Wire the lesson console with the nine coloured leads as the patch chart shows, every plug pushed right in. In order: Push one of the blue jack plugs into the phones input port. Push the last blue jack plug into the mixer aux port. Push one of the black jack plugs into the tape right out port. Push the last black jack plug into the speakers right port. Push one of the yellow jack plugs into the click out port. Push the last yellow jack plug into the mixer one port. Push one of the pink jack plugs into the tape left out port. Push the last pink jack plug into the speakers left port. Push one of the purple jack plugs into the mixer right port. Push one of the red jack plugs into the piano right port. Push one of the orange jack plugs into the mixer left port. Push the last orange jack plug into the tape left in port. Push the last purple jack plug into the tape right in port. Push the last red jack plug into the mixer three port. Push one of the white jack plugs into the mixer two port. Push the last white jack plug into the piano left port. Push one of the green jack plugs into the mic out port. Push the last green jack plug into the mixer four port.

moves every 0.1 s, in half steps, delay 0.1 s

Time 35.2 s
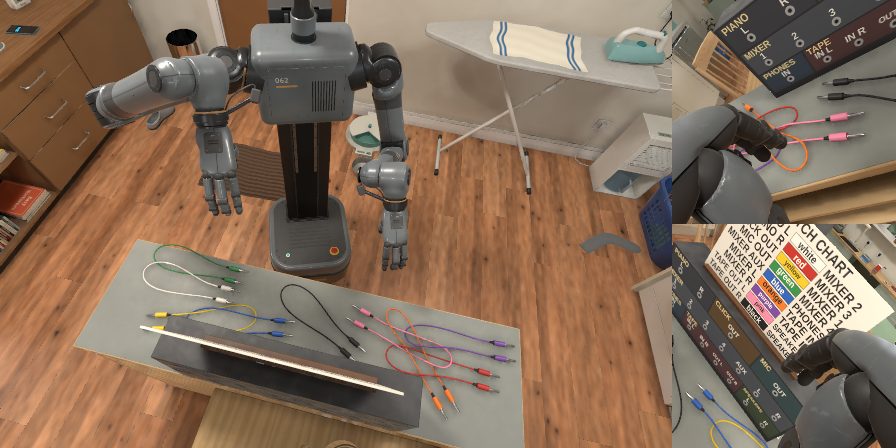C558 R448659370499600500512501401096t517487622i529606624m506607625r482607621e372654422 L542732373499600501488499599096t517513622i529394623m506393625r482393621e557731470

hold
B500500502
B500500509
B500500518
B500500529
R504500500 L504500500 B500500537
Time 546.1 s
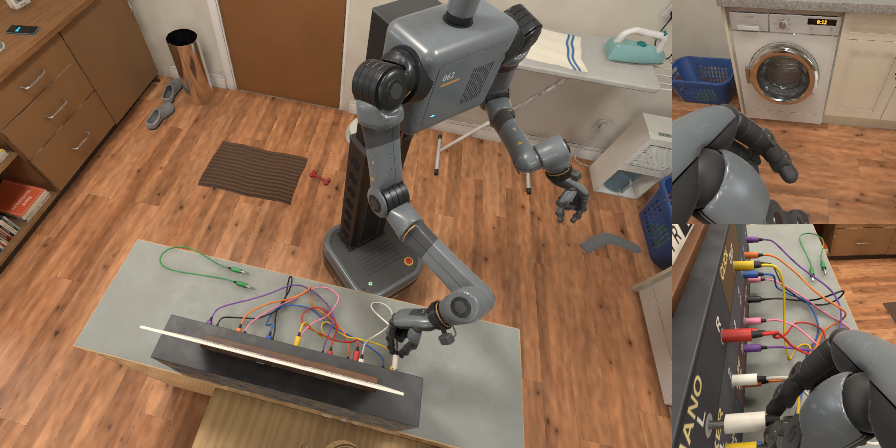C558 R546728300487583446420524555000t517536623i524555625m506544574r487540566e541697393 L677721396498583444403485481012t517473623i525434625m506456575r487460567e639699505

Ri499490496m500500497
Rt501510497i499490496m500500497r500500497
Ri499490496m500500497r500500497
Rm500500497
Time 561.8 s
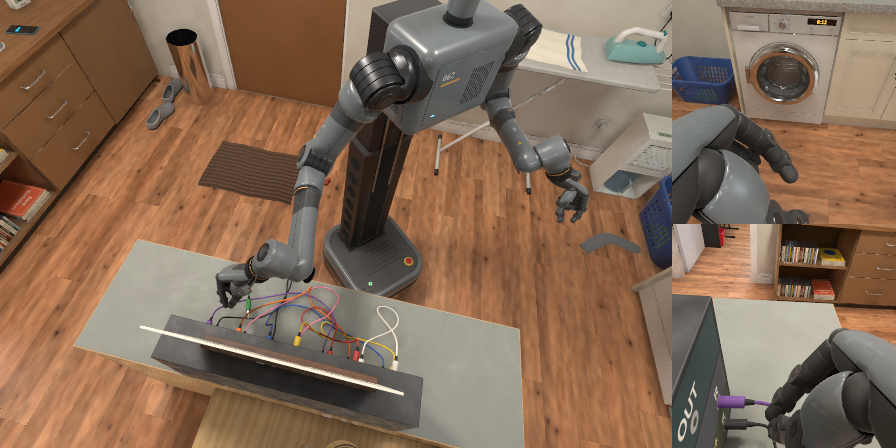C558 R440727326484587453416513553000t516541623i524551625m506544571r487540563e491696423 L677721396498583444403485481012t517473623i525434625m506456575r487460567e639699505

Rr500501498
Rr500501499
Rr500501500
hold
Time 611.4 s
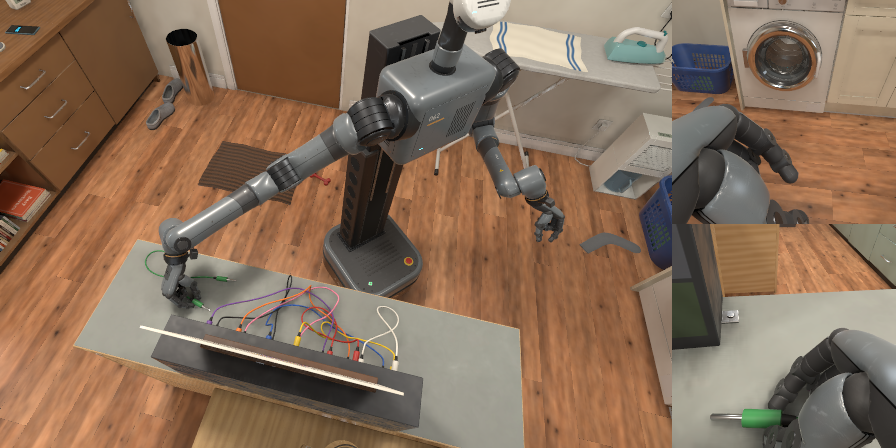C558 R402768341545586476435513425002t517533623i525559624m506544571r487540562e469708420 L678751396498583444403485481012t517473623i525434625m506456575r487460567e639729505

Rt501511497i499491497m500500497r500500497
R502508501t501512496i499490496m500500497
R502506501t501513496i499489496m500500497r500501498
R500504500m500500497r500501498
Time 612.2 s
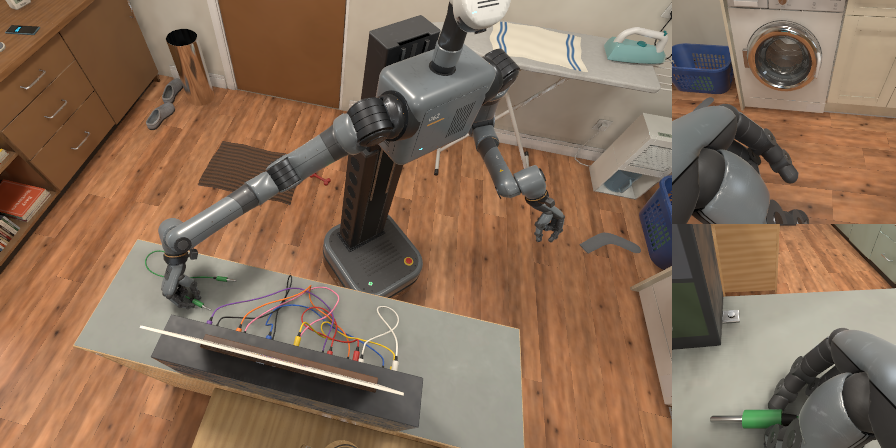C558 R402768342546586476436513425001t516534623i525559624m506544564r487541557e469708420 L678751396498583444403485481012t517473623i525434625m506456575r487460567e639729505

hold
R500500500500502500500
R502496501
R501484503500502500500t502510497i499491497
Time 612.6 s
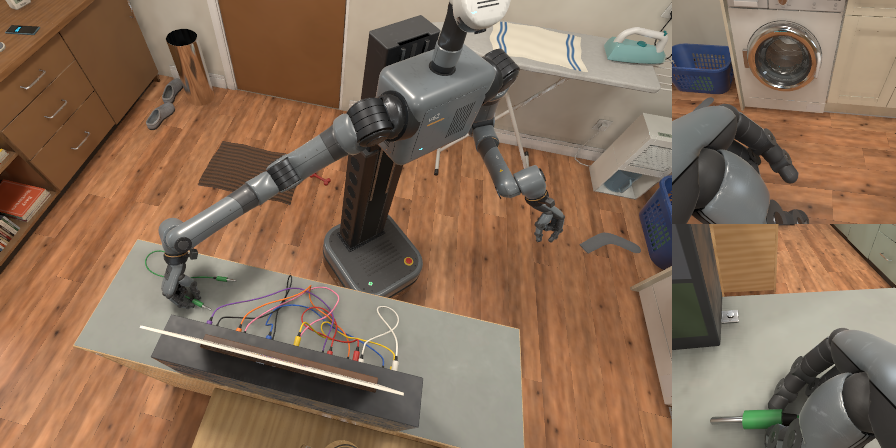C558 R402767342545586476435513425001t516535623i525559624m506545564r486543556e469709421 L677751396498583444403485481012t517473623i525434625m506456575r487460567e639729505

R501472503500504500500t502506499i500495499
R502466501500506500500t502504499i500496499
R505464503500510500500m500500501r500499501
R508458505498516499500t502505499
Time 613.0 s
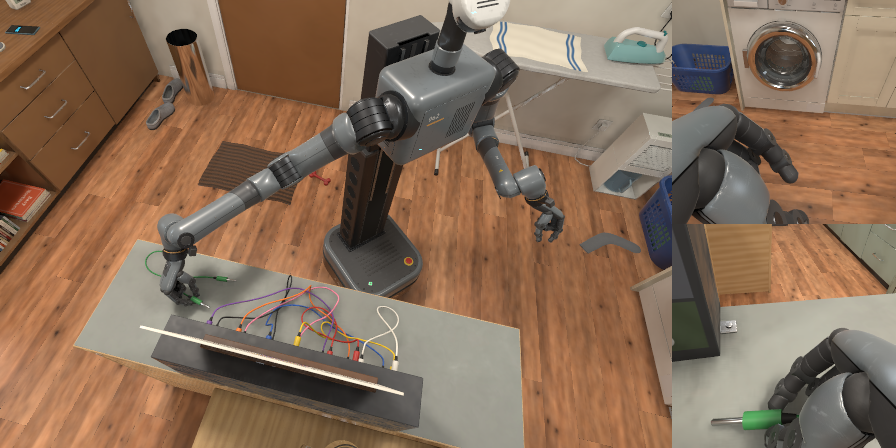C558 R402762342545586474432514428002t516534623i525560624m506545564r486543556e470709424 L677751396498583444403485481012t517473623i525434625m506456575r487460567e639729505

R512450508498524499500
R513442509497530498500t501506498i499494498e522516547
R519440507497534498500t501508498i499493498
R522442507497536498500t501509497i499491497
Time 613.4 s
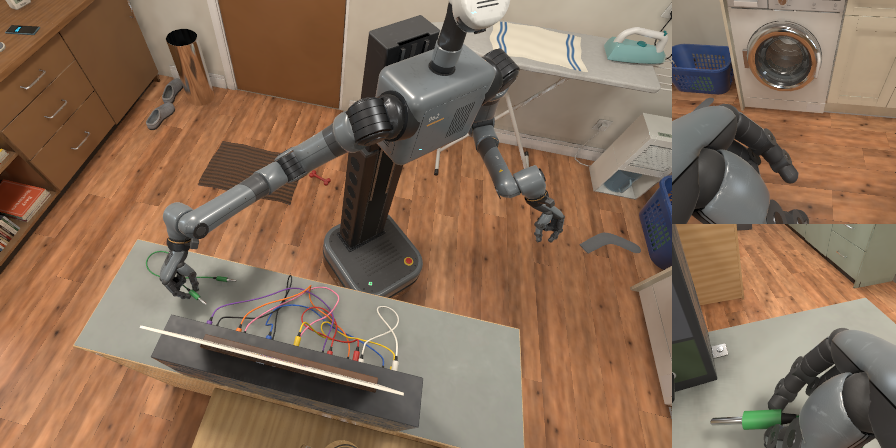C558 R405749344539585463418514444001t516534623i525560624m506545564r487542557e475714435 L677751396498583444403485481012t517473623i525434625m506456575r487460567e639729505

R523444505496536495500t502510497i499490497m500500499
R526450500496536495500t503512496i499489496r500501499
R534458496497536498500t503513496i499488495
R539466492497536501500
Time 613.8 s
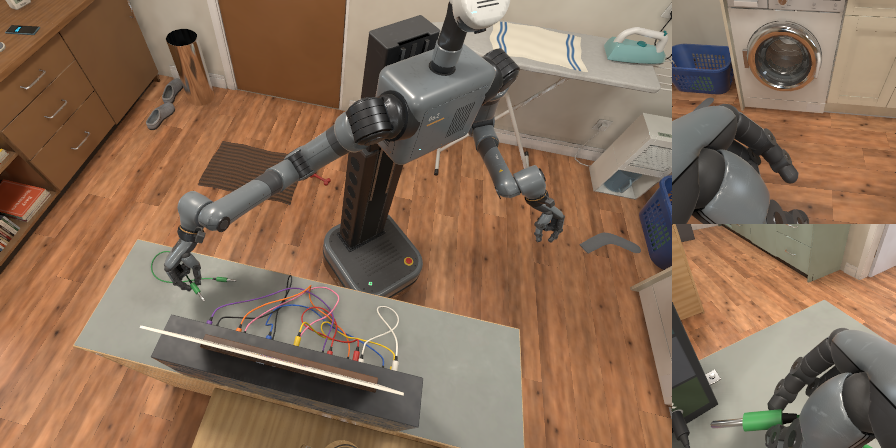C558 R411738344530583452407515468001t515535623i525559624m506545564r486543557e482719438 L677751396498583444403485481012t517473623i525434625m506456575r487460567e639729505

R544472488496536500500
R545474486497538498500i499488496
R547474485497538498500
R547476485497536498500
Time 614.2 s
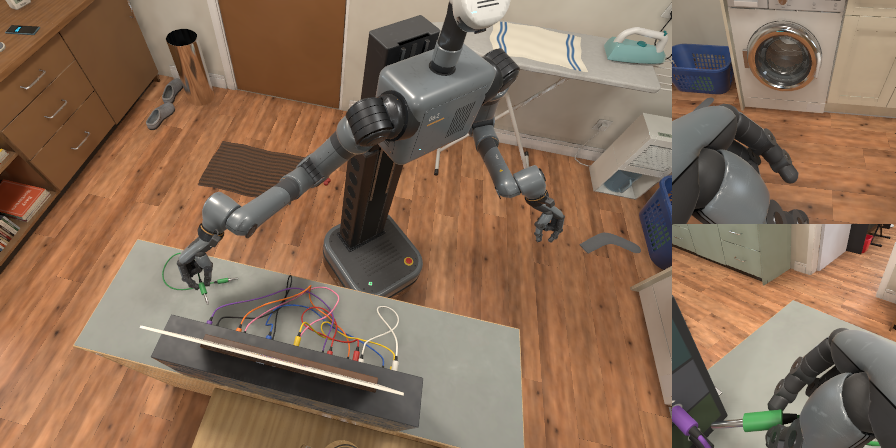C558 R420732341516581443401515494001t515535623i525559624m506545563r486543556e491725435 L677751396498583444403485481012t517473623i525434625m506456575r487460567e639729505

R545478486496534500500
R536480488497530501500
R530484491498522499500
R516492494500512500500t503511497i499490496
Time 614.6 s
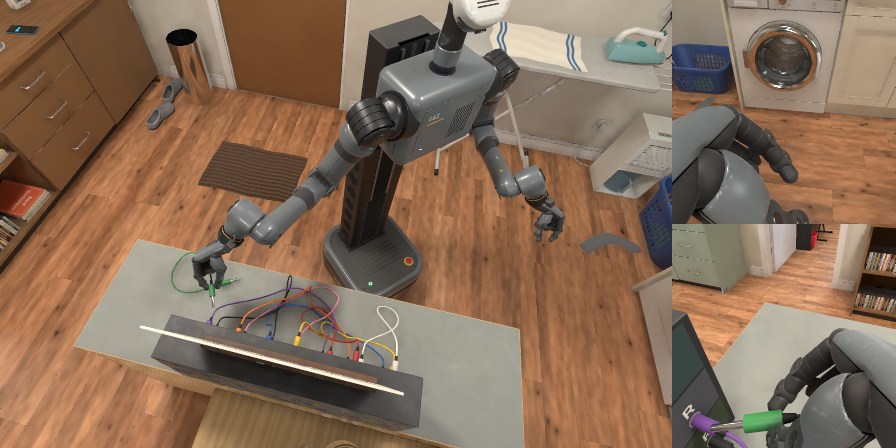C558 R428727339503580439403516516001t515535623i525559624m506545563r486543556e498729430 L678751396498583444403485481012t517473623i525434625m506456575r487460567e639729505

Rt503510498i499491497
R500500500t503505499i500495499
Rr500499501
Rm500500501
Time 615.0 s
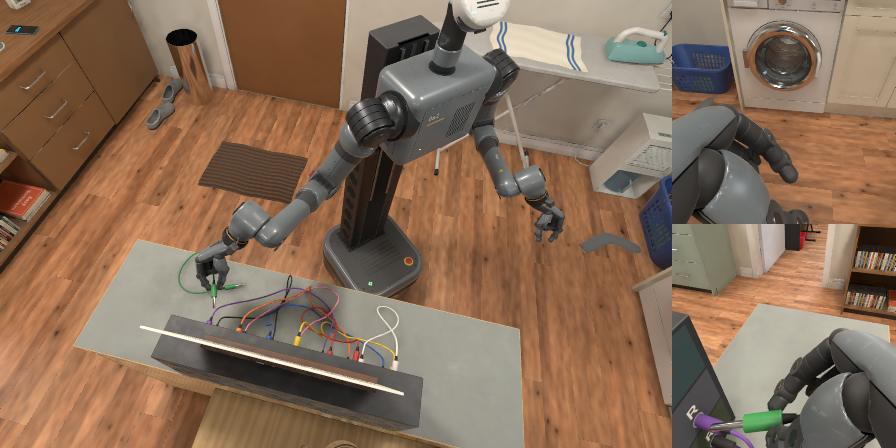C558 R428727338502580440403516517001t515534623i525560625m506545563r486543556e498729429 L677751396498583444403485481012t517473623i525434625m506456575r487460567e639729505

hold
hold
hold
R500500500
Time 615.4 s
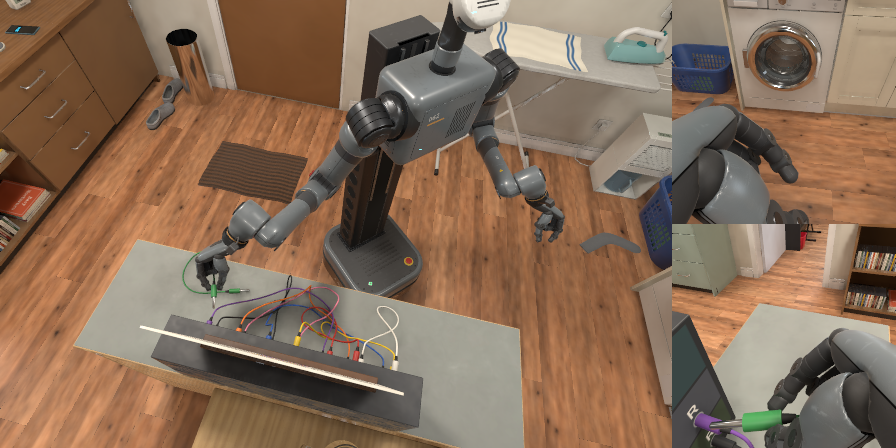C558 R428727338502580440403516517002t515534623i525560625m506545564r487542557e498729429 L677751396498583444403485481012t517473623i525434625m506456575r487460567e639729505

R504500498498502499500
R512502493498508499500
R520502487497516501500
R531502482494526501500e526510478
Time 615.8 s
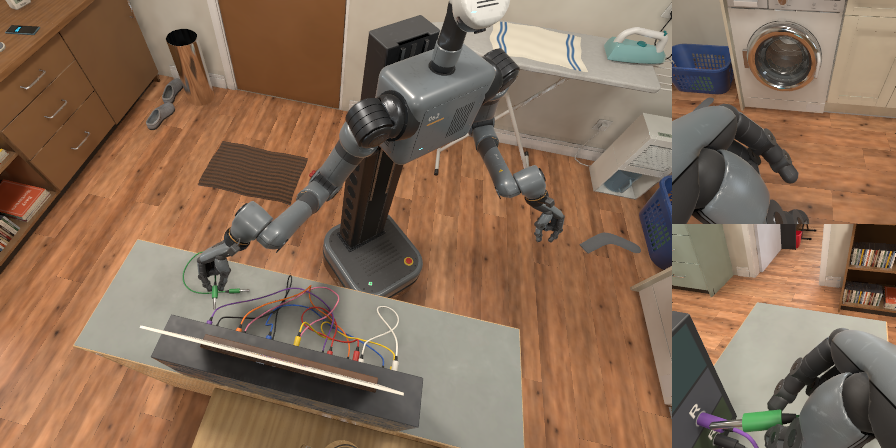C558 R430727337499579439404516523002t515534623i525560625m506545564r487542557e500730427 L677751396498583444403485481012t517473623i525434625m506456575r487460567e639729505

R538502477493530500500
R541504477493532500500t501506499
R538502477492532502500
R532502480494526501500r500500501
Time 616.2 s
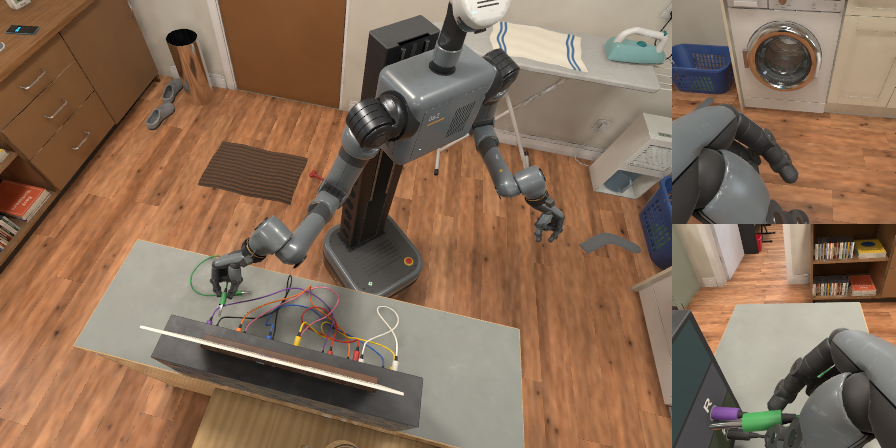C558 R438728332484575436412518543001t515534624i525560625m506545564r487542557e508733421 L677751396498583444403485481012t517473623i525434625m506456575r487460567e639729505

R521502485497518501500m500500501
R509500494
hold
hold
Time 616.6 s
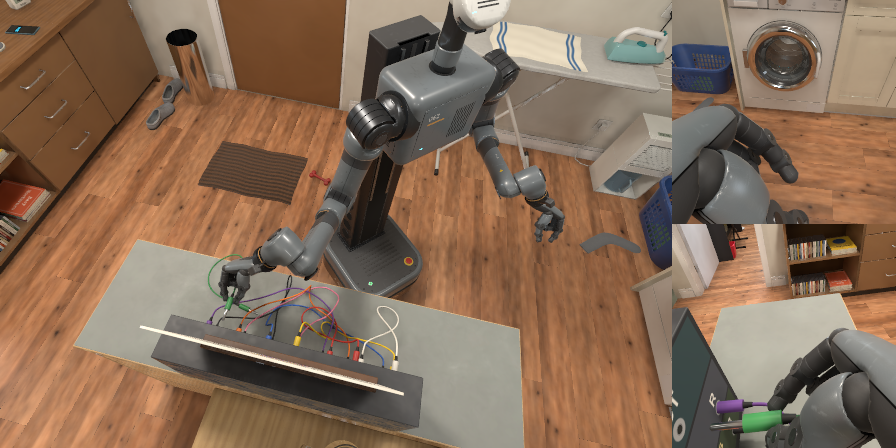C558 R441728330479575437416519550001t515534624i525560625m506545565r487542558e510733418 L677751396498583444403485481012t517473623i525434625m506456575r487460567e639729505

R500500500
hold
hold
hold
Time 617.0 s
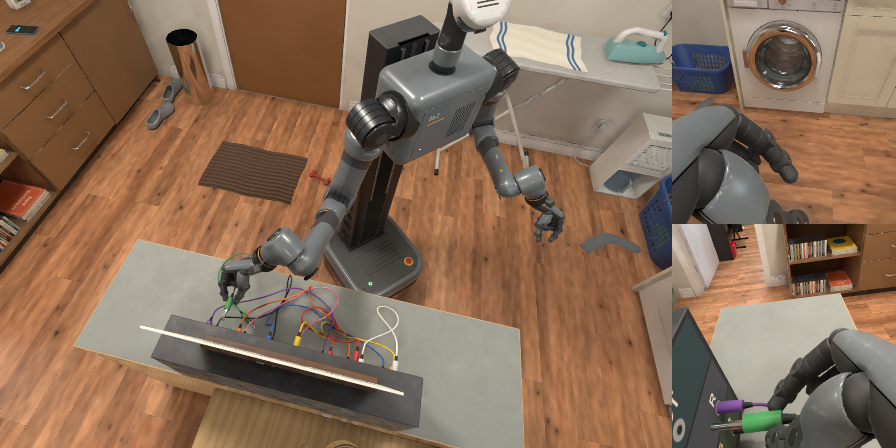C558 R441728330479575437415519550001t515534624i525560625m506545565r487542558e510733418 L677751396498583444403485481012t517473623i525434625m506456575r487460567e639729505

R499498494497500501500
R499498487
R497498479497502501500
R496500476497502501500
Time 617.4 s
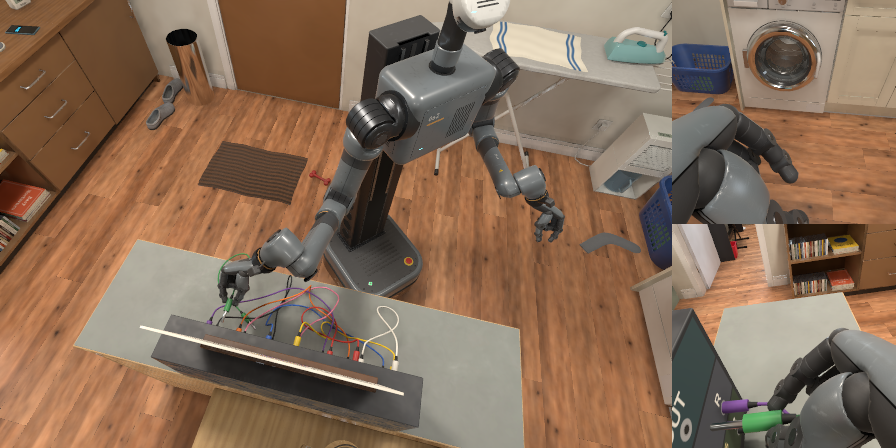C558 R440727328478574436416519550001t515534624i525560625m506545565r487542558e510733416 L677751396498583444403485481012t517473623i525434625m506456575r487460567e639729505

R497500479497500501500t503508498i500493498
R496500483
R498500489
R498500492
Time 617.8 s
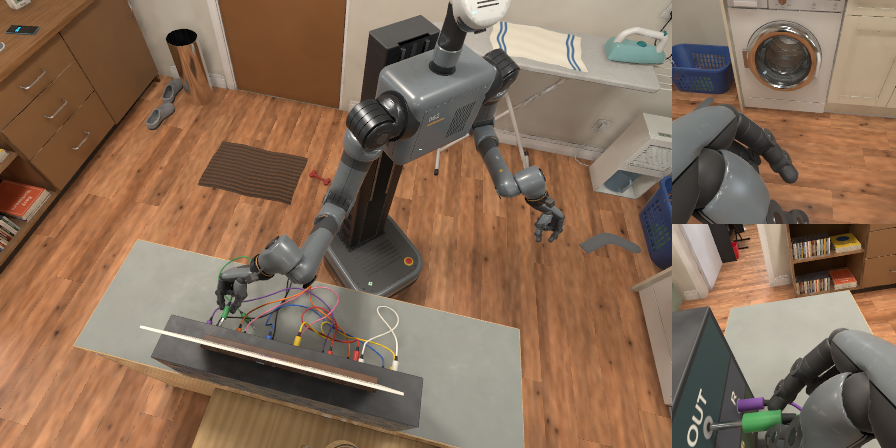C558 R440728324478573435416520550001t515535624i525560625m506545565r487542558e509732413 L677751396498583444403485481012t517473623i525434625m506456575r487460567e639729505

hold
hold
hold
R499500497
R498500492
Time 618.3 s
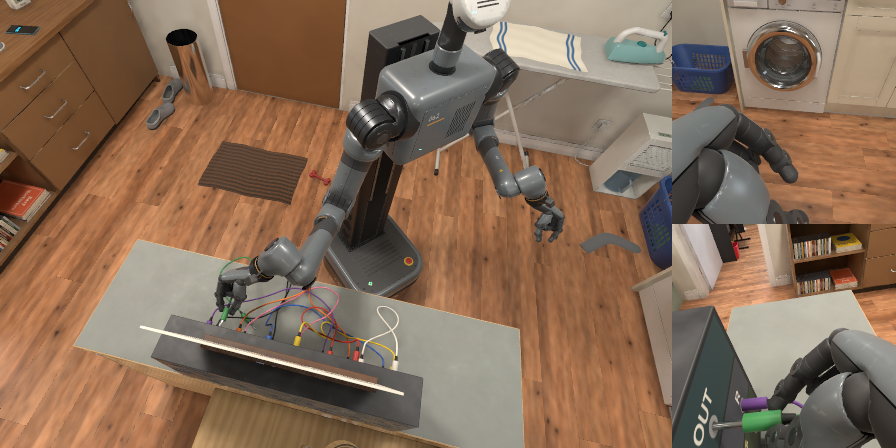C558 R440728323478573435416520550001t515535624i525560625m506545565r487542558e509732412 L677751396498583444403485481012t517473623i525434625m506456575r487460567e639729505

R499502487
R499502487
R498500492
Ri499492497
